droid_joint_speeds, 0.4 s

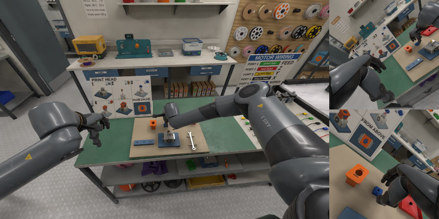R joints 81 45 -114 84 43 -40 101, 689 -155 60, 0 1 -100, 99 -15 0, 38, tips 17 19 124, 26 74 125, 6 74 125, -13 40 67. L joints 28 64 -31 141 43 -85 58, 491 159 263, 0 0 -100, -99 15 0, 69, tips 17 -4 123, 27 -89 125, 6 -89 125, -13 -40 67. Torso joints 757. Camera 132 -19 668, 73 -17 -66, -22 -98 0

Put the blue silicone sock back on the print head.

[-0.09, -0.07, 0.01, -0.12, -0.06, 0.06, 0.00, 0.60, 0.000, 0.000, 0.000, 0.000, 0.000, 0.000, 0.000, 0.000, 0.000, 0.000, 0.000, 0.000, 0.00, 0.00, 0.00, 0.00, 0.00, 0.00, 0.00, 0.28, 0.000, 0.000, 0.000, 0.000, 0.000, 0.000, 0.000, 0.000, 0.000, 0.000, 0.000, 0.000, 0.000]
